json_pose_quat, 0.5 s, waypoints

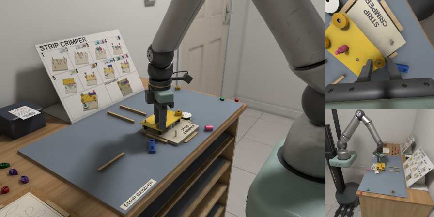R 479 24 62, 0 0 -100, -82 57 0, 33. Base. Camera 23 670 486, 51 -74 -43, -82 -57 1
{"arm": {"position": [0.479, 0.024, 0.062], "rotation": [0.001, 0.463, -0.886, -0.001], "gripper": 0.033}, "base": [0.000, 0.000, 0.000]}

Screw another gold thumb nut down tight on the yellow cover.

{"arm": {"position": [0.479, 0.023, 0.062], "rotation": [0.001, 0.864, -0.504, 0.000]}}
